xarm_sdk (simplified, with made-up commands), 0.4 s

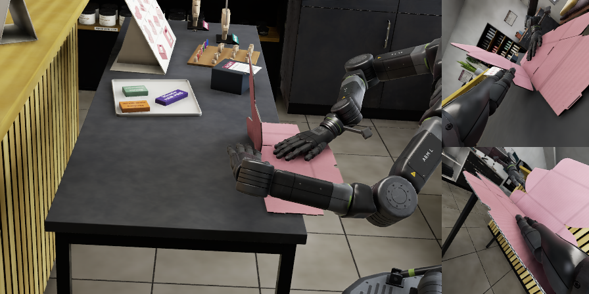R 413 152 745, 23 37 -90, 45 78 43, 30, tips 55 105 74, 27 145 96, 4 154 100, -18 146 96, -40 124 84. L 500 462 827, 39 -36 -85, -12 89 -44, 30, tips 55 -104 74, 27 -143 97, 5 -154 102, -18 -145 97, -40 -121 88. Base. Camera 121 1846 1614, 27 -86 -43, -94 -33 7
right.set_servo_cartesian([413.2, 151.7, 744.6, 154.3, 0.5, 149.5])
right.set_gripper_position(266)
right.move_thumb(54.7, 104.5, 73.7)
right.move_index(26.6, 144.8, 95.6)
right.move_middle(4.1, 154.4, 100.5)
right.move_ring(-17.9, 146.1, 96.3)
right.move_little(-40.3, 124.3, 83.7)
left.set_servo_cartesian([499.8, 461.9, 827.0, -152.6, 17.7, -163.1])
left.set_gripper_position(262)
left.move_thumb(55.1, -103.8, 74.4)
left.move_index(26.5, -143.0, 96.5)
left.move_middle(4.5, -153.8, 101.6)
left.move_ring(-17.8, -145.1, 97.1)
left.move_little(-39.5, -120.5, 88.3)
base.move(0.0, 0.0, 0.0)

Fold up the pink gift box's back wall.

right.set_servo_cartesian([412.6, 148.6, 731.2, 157.6, 0.4, 149.0])
right.set_gripper_position(135)
right.move_thumb(55.8, 102.8, 75.4)
right.move_index(26.9, 136.4, 103.6)
right.move_middle(4.0, 143.6, 111.3)
right.move_ring(-17.8, 140.9, 101.6)
right.move_little(-40.6, 124.8, 83.7)
left.set_servo_cartesian([485.3, 447.5, 840.1, -163.7, 31.0, -173.8])
left.set_gripper_position(259)
left.move_thumb(55.2, -103.7, 74.4)
left.move_index(26.4, -142.0, 97.6)
left.move_middle(4.8, -153.4, 101.8)
left.move_ring(-18.0, -144.9, 97.0)
left.move_little(-39.5, -122.6, 85.3)
base.move(-0.1, 0.0, 0.0)
